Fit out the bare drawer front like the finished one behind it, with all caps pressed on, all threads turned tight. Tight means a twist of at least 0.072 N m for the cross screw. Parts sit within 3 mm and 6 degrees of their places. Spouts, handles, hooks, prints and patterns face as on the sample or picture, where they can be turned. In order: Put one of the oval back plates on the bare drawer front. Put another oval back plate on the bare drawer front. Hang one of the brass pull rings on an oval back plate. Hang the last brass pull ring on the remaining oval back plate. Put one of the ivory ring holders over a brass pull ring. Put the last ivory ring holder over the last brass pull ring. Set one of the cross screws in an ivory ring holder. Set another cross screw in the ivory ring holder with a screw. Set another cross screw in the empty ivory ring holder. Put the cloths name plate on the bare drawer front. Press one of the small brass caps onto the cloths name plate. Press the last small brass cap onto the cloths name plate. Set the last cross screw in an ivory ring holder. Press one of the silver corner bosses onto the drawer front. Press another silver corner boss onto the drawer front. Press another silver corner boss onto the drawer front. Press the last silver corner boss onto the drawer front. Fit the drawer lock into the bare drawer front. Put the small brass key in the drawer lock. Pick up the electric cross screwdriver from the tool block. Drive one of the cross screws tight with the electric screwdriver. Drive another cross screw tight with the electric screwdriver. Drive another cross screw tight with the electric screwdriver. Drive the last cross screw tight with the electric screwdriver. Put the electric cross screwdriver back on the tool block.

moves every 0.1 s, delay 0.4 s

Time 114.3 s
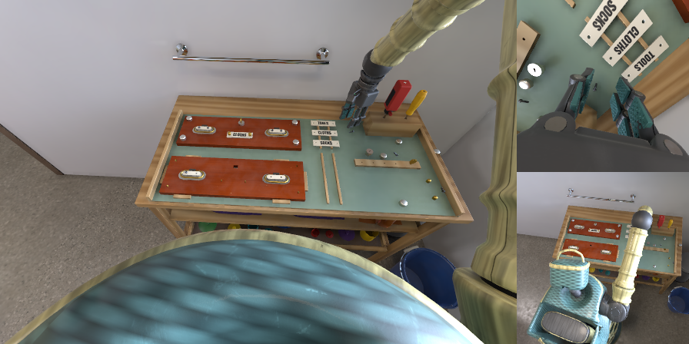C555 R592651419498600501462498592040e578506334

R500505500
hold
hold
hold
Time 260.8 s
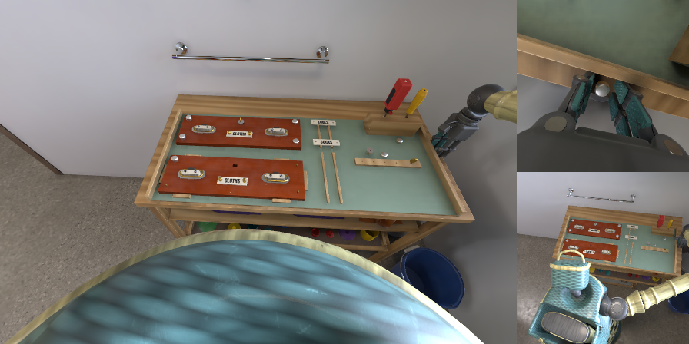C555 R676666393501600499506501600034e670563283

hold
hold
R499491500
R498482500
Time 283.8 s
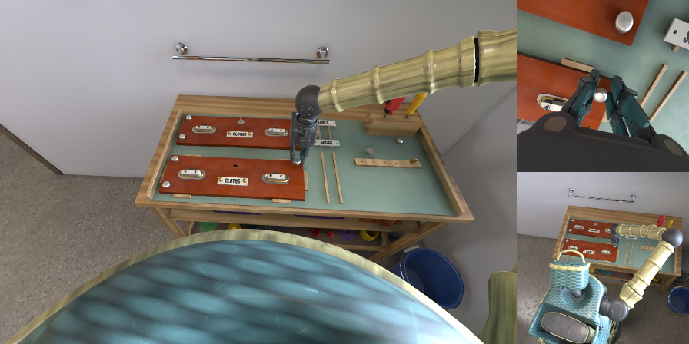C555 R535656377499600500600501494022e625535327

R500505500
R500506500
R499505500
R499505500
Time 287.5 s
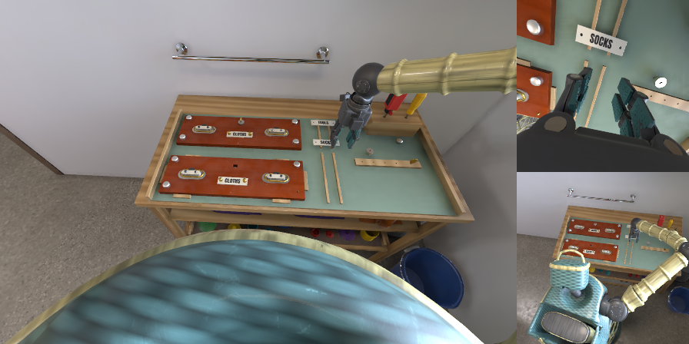C555 R577645386498600499600502494046e648534306

R559500514e512509487
R558500514e510509489
R556499514e508509491
R552500512e506509494
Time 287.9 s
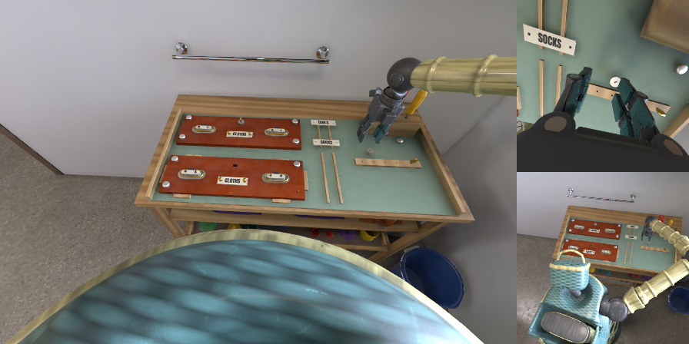C555 R602645392498600499600502494046e657538297

R541504510501500498500e504509498
R529508507
R515510504
R504510502
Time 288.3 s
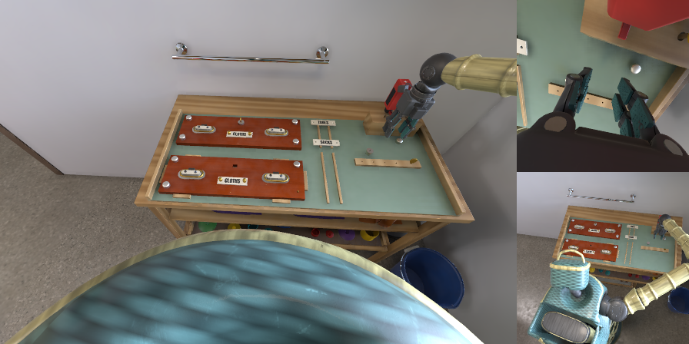C555 R628645398498600499600502494046e661542292

R499507500
R499504500500500500500
hold
R499500500
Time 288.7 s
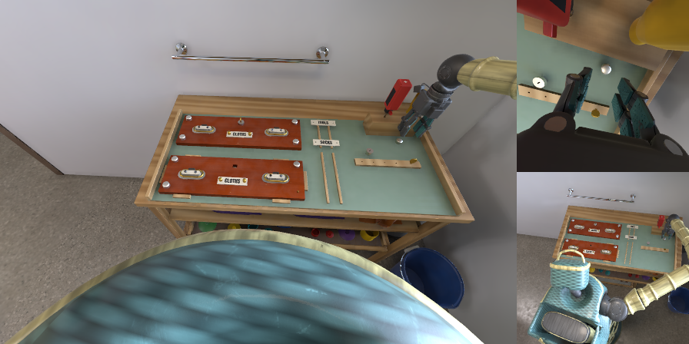C555 R642648401499600499600501494046e662546291

hold
hold
R499505499500500500488
R499513499
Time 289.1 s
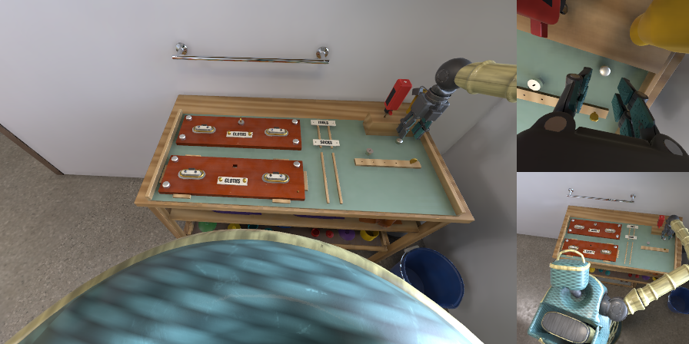C555 R642650401499600499600501494046e662547292

R499521499
R500525500e499512505
R500522499e500513504
R500517499e500510503
R499510500
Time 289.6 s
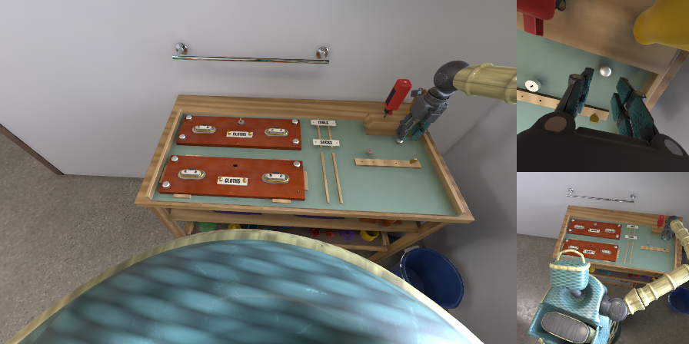C555 R642653401499600499600501494035e662548293

R499506500
hold
hold
R499499500500500499466
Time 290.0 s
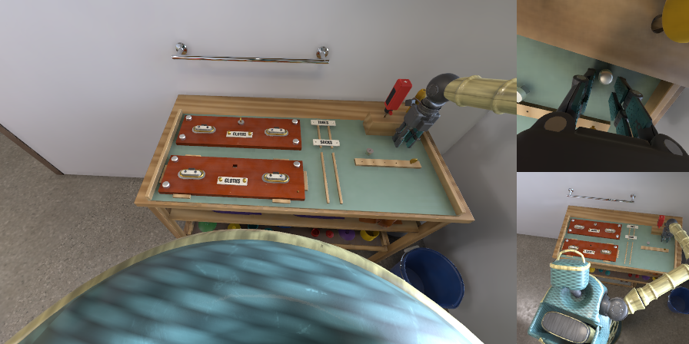C555 R642663401499600499600501494034e661553295

hold
hold
R500500499
hold
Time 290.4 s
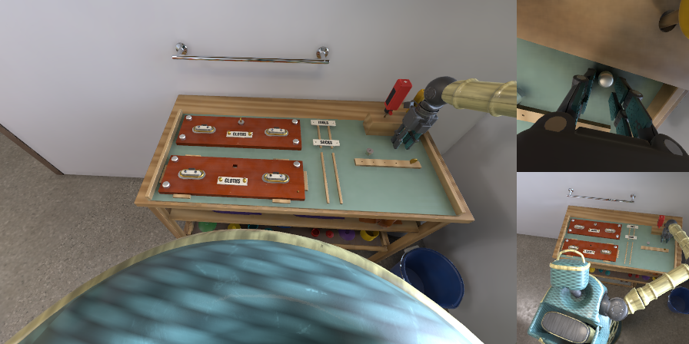C555 R642665401499600499600501494034e661553295

hold
hold
R499492500
R499483500
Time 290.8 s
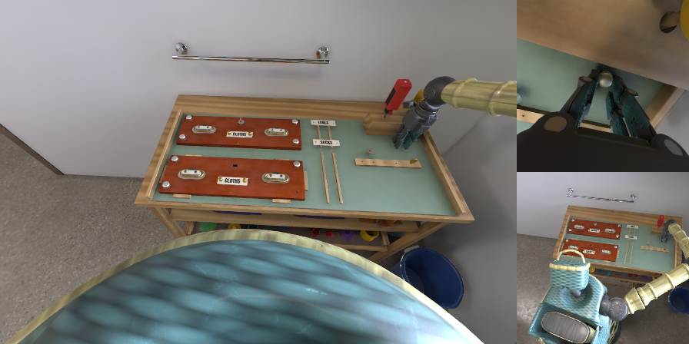C555 R642664401500600499600500494023e661553295

R495470498e503488492
R489463494
R477469487
R464480481
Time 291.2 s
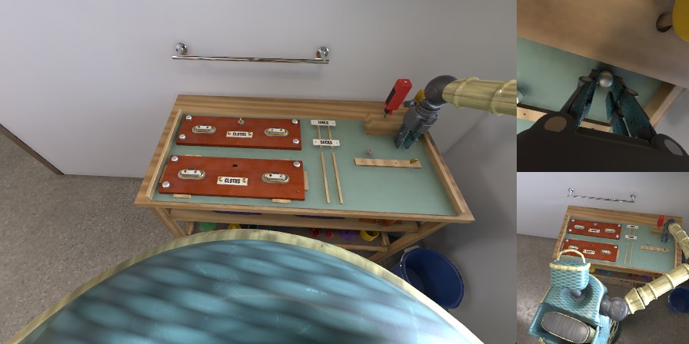C555 R642662401500600499600500494023e661552295

R454491475e502488492
R448497472e502492493
R445500470
R445500469
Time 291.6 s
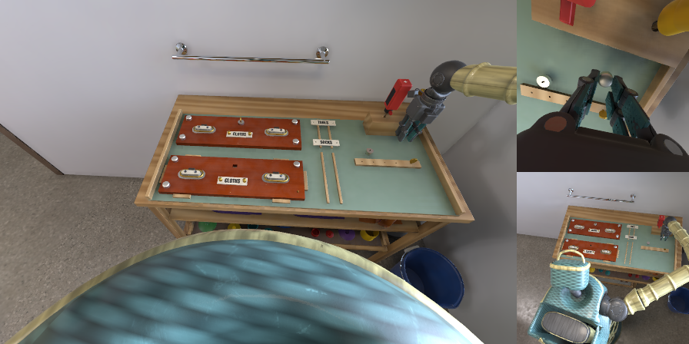C555 R635649397500600500600500494023e663545291

R444499469e496492503
R444499469
R445500469
R445500470e490493512
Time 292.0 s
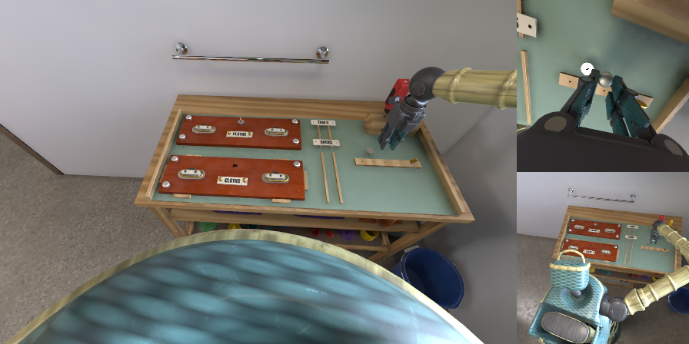C555 R612648385500600500600500494023e663540288

R444500470
R445500470
R445500470e482492521
R445500470e480494523
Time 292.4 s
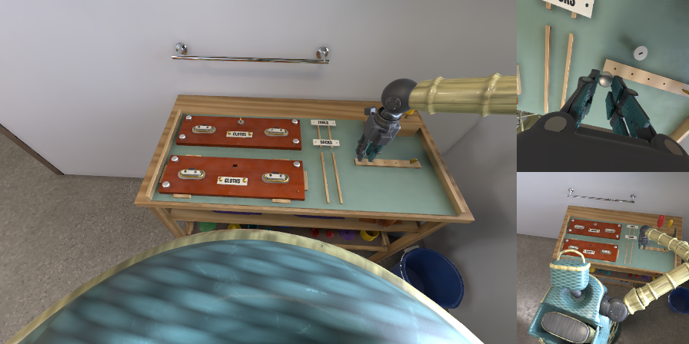C555 R589648371501600500600499494023e660535291

R445500470e477492525
R445500470e474492527
R447500471e471494528
R452501473e469496528
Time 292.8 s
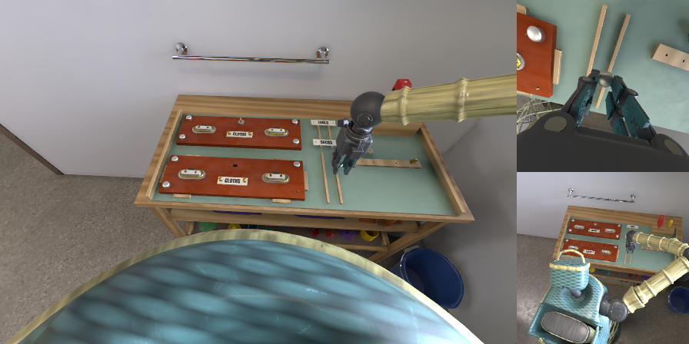C555 R565648358501600500600499494023e653532299

R463507479e475502524
R476514486
R488516493
R496513498
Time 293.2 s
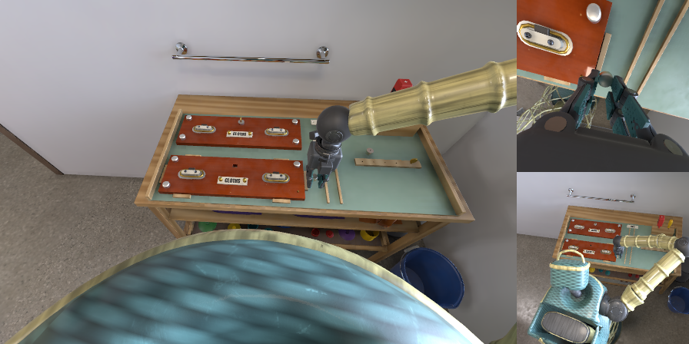C555 R542648345501600500600499494023e641528311

R499508500
R500504501
R500502500
hold
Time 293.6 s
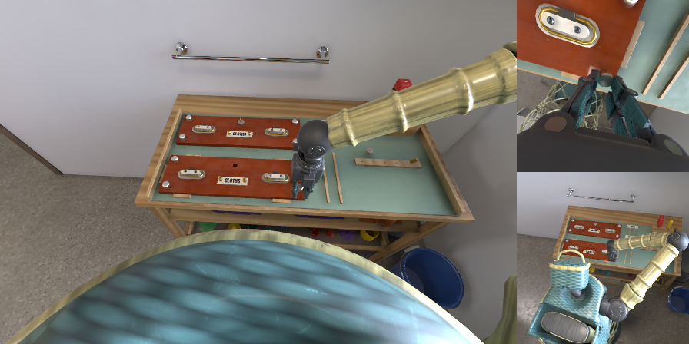C555 R533654340500600500600500494023e631530320

hold
hold
hold
hold
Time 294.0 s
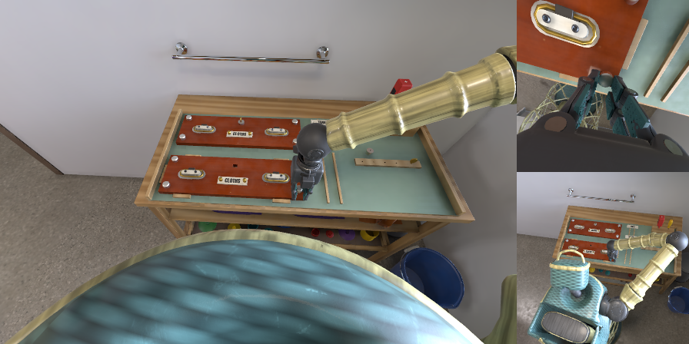C555 R533656340500600500600500494023e631531321

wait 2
R500500501
R500502502
R500504502500500501500
R500505501
R501505500
R500505500
R499505500
R500506500e500506502
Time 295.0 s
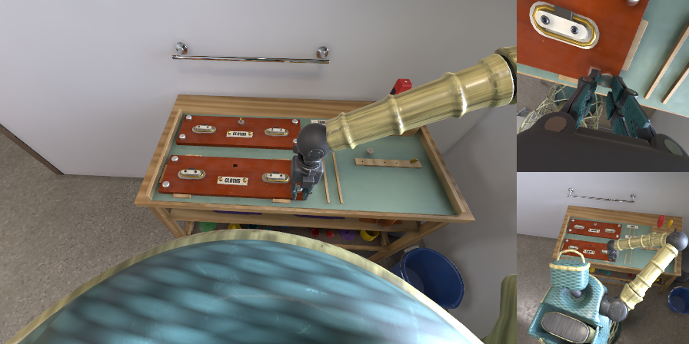C555 R533657341500600500600500494023e631532321

R500506500e501507502
R500505500
R500506500
R500508500
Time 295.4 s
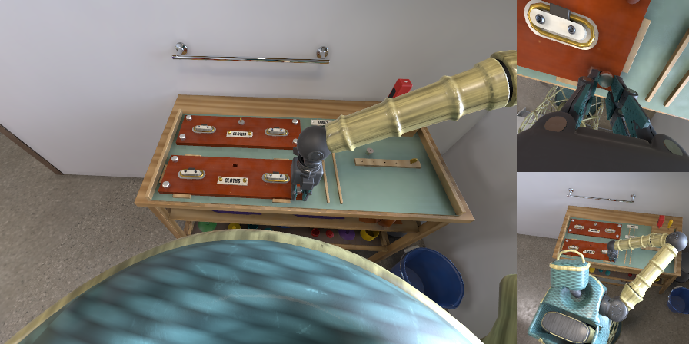C555 R533659341499600500600501494023e631533322

R500510499
R500512499
R500512499
R500500500499500500500
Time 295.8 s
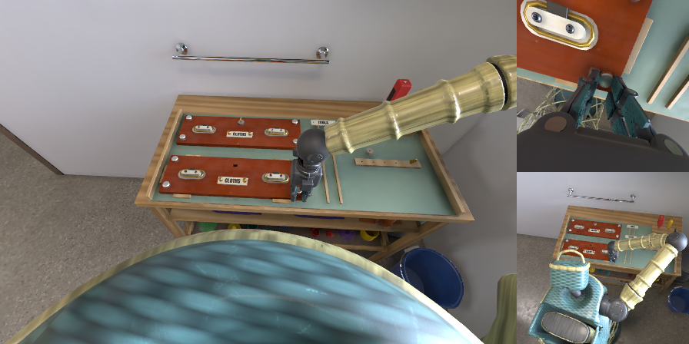C555 R533660341499600500600501494023e631535323

hold
hold
hold
hold
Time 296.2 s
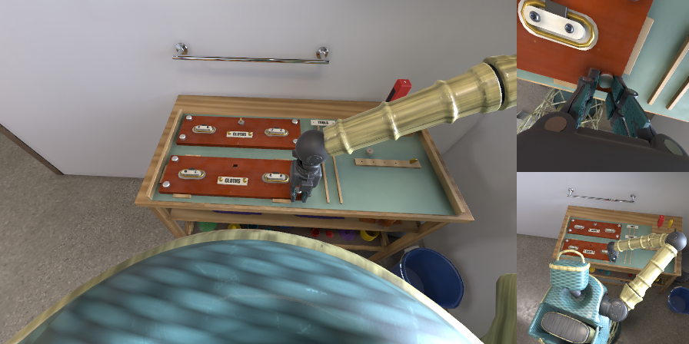C555 R533661342500600501600500494023e630535324

hold
hold
R500500500499500500511
hold
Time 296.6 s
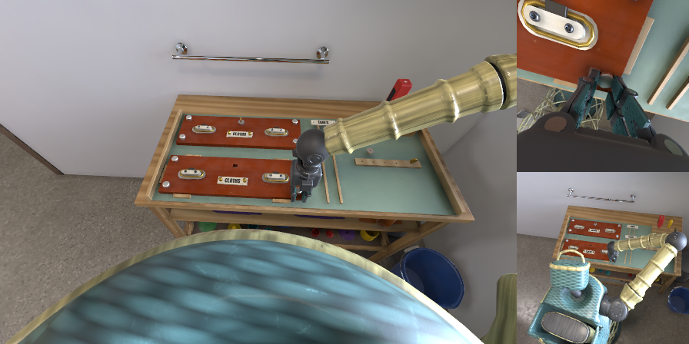C555 R533661341499600500600501494023e630535323

hold
hold
hold
hold
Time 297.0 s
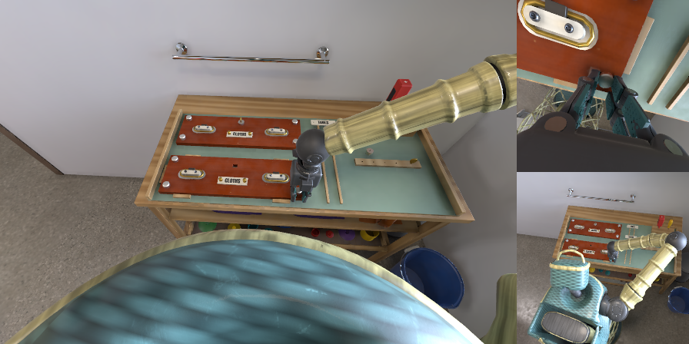C555 R533661341499600500600500494025e630535323

hold
hold
R500501499
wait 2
R500494500
R500487500
R500485500e504492494
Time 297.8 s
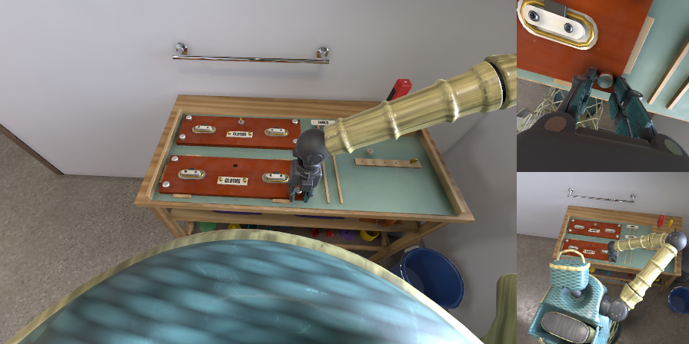C555 R533661341500600499600500494034e630535323

R500488499e505495495
R500494500
R499499501501500500500
hold
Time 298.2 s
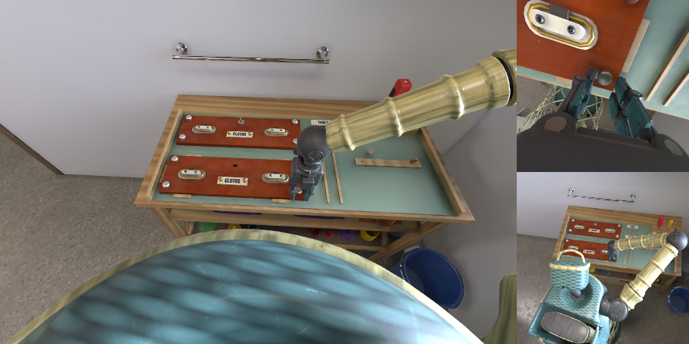C555 R533657341499600499600500494034e631532322

hold
R500500500
R500500500500500500466
hold
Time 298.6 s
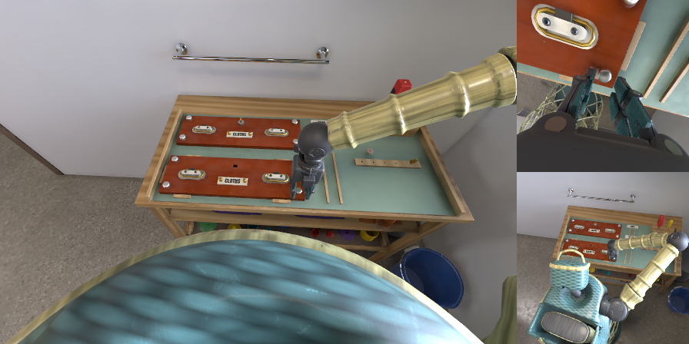C555 R533656341499600500600501494034e632531321

hold
hold
hold
hold
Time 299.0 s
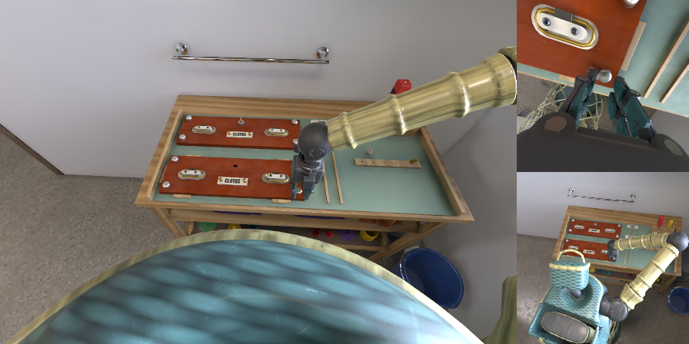C555 R533656341499600500600501494008e632531321

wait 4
R500501500
R499503500500500499500
R499505500
R499505500
R500505500
R500506499
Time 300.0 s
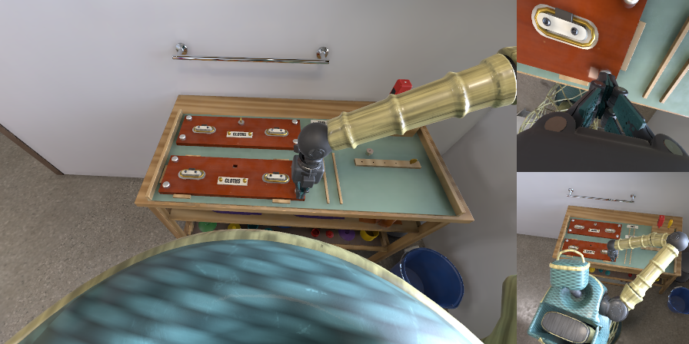C555 R533656341499600500600501494000e632532321

R500506499
R500507500
R500509500
R500511500
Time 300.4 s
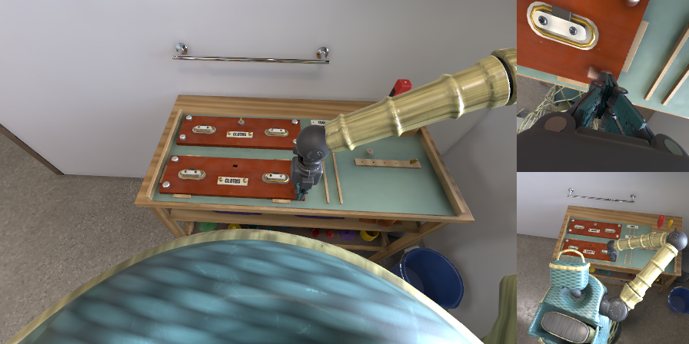C555 R533658341500600500600500494000e630532322

R500513500
R500516500e501513504
R500500501499500500500e500500500
hold
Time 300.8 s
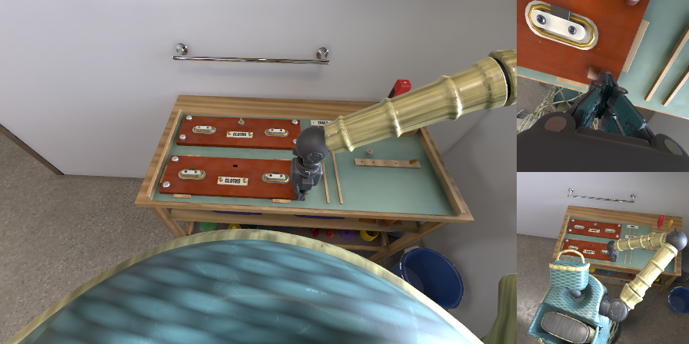C555 R533659342500600501600500494000e630533323

hold
hold
R500501499
hold
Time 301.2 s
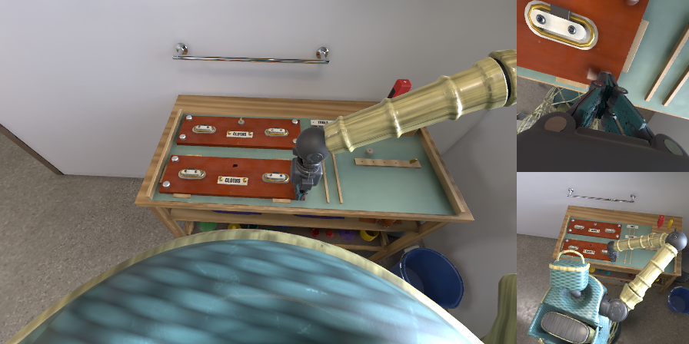C555 R533658341501600501600500494000e629532322

R500498499499500500500
R500491499
R502483501500500500540
R508476505500500500540
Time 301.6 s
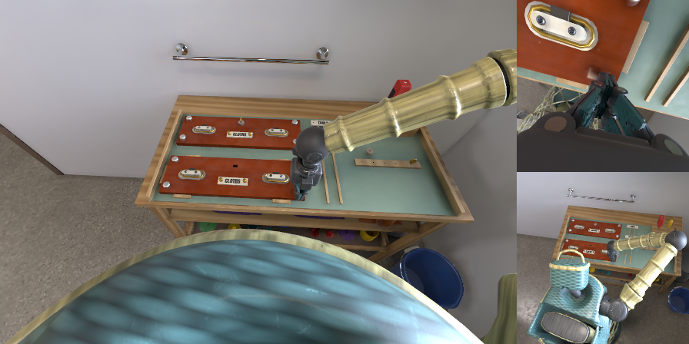C555 R533659341501600501600500494000e630533323

R517476511500500500540e518488480
R529485520500500500527e527497476
R541494528e529504475
R548499533e530506474
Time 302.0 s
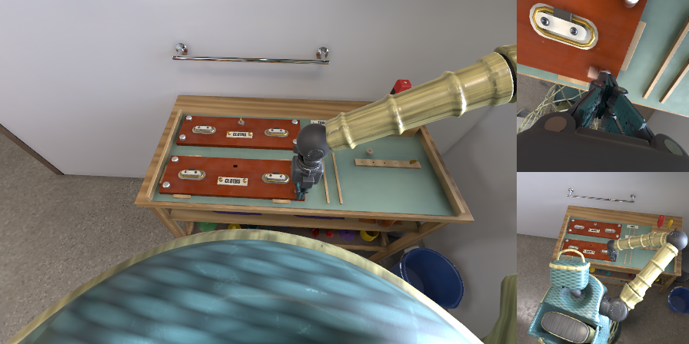C555 R534654341500600500600500494008e632528319

R550500534500500500500e527507475
R551501534e524508477
R551500534500500500500e520508480
R552500534e517508483
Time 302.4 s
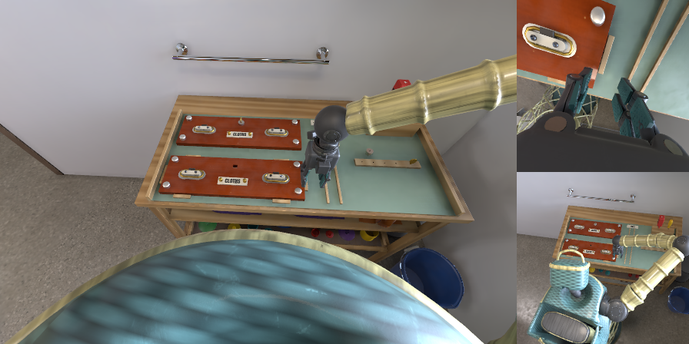C555 R546648349500600500600500494046e640528311

R552500534e515508485
R551500535e512510489
R550501534e509510492
R548501533e507510495
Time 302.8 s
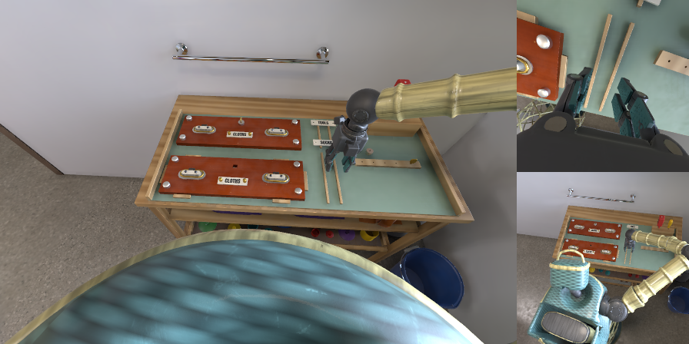C555 R571648366499600499600501494046e653532299

R543502530e505510498
R532508522
R520514513
R509515507
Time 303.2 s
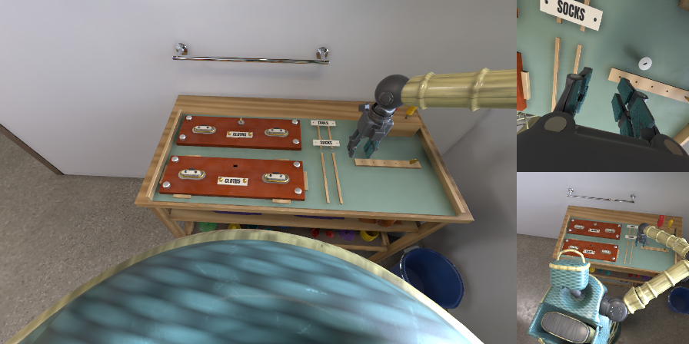C555 R591648379499600499600501494046e657536295

R502512502
R499508500
R499503500
R499501500
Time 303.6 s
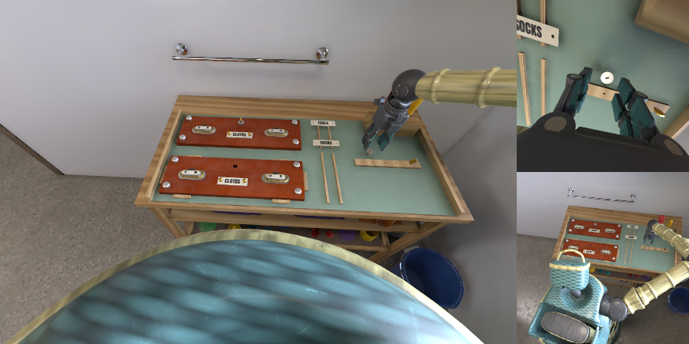C555 R606652388499600499600501494046e658540295

hold
hold
hold
hold
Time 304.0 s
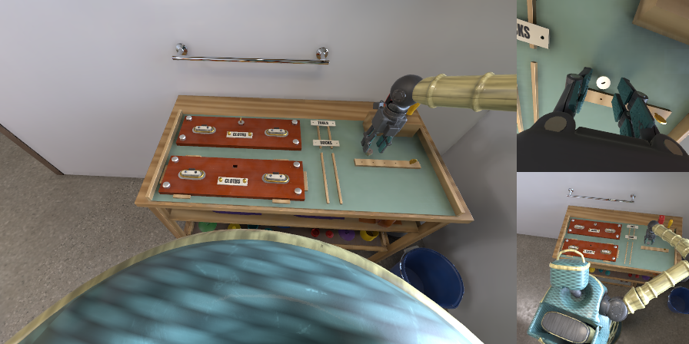C555 R607656389499600499600501494046e658542297

R500503500500503500490
R500506500500505500500
R500510500499505500500e500506502
R500512500500504500500e500508503
R500510499500502500500
R500505499
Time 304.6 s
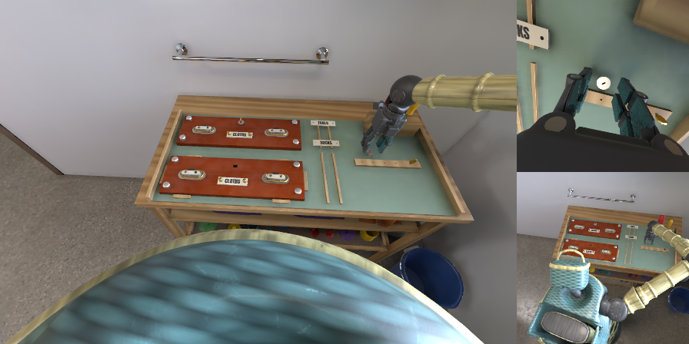C555 R607656389499600500600501493046e658542297

hold
R499500500
R499500500500500500464
hold
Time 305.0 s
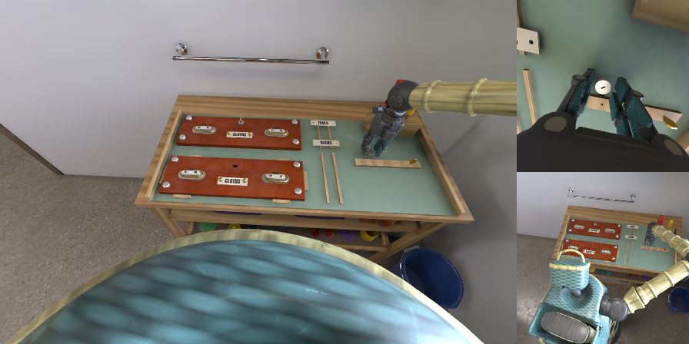C555 R607661389499600499599501487036e658544298

hold
R500499500
hold
hold
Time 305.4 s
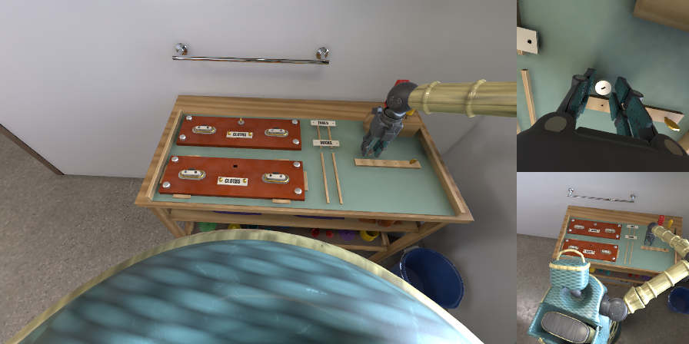C555 R607661389499600499599501487030e658544298

hold
R499491500
R498482500
R493474499500499500500e501489494
R484471498500497500500e499488496
R469477496500494500500e492487505
